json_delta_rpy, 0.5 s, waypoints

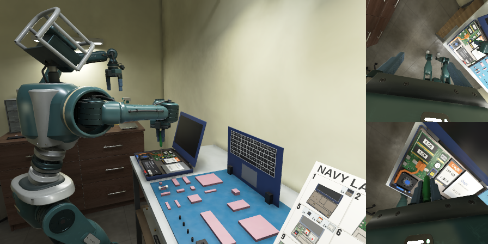R 535 -80 119, 1 0 -100, 34 -94 0, 17. L 472 250 406, 0 0 -100, 0 -100 0, 110. Base. Camera -335 -930 490, 77 60 -21, 62 -79 -1

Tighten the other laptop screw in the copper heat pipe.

{"right": {"position": {"x": 1.0, "y": -0.8, "z": 0.5}, "rotation": {"roll": -0.4, "pitch": 0.0, "yaw": 69.6}, "grip": 0.00}, "left": {"position": {"x": 0.0, "y": 0.0, "z": -0.1}}, "base": {"forward": -0.1, "left": -0.1, "turn_left": 0.0}}
